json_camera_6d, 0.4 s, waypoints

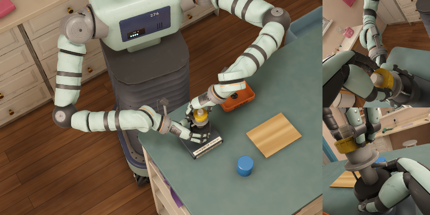R 138 67 1681, 81 -19 55, 49 72 -48, 63, tips 14 3 104, 19 78 105, 5 79 105. L 129 20 1600, 8 53 84, 99 -17 1, 39, tips 15 -13 105, 18 -65 105, 3 -65 105. Camera 1565, -7 -52 -85
{"right": {"position": [0.138, 0.067, 1.681], "rotation": [0.307, -0.666, -0.680, 0.493, 0.723, -0.485], "gripper": 0.063, "thumb": [0.014, 0.003, 0.104], "index": [0.019, 0.078, 0.105], "middle": [0.005, 0.079, 0.105]}, "left": {"position": [0.129, 0.020, 1.600], "rotation": [-0.146, -0.831, 0.537, 0.986, -0.169, 0.007], "gripper": 0.039, "thumb": [0.015, -0.013, 0.105], "index": [0.018, -0.065, 0.105], "middle": [0.003, -0.065, 0.105]}}

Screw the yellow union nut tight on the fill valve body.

{"right": {"position": [0.138, 0.069, 1.679], "rotation": [0.305, -0.666, -0.681, 0.494, 0.722, -0.485], "gripper": 0.048, "thumb": [0.019, 0.054, 0.088], "index": [0.017, 0.040, 0.099], "middle": [0.004, 0.057, 0.101]}, "left": {"position": [0.128, 0.022, 1.599], "rotation": [0.439, -0.781, 0.445, 0.896, 0.341, -0.285], "gripper": 0.041, "thumb": [0.015, -0.012, 0.105], "index": [0.018, -0.066, 0.105], "middle": [0.003, -0.067, 0.105]}}
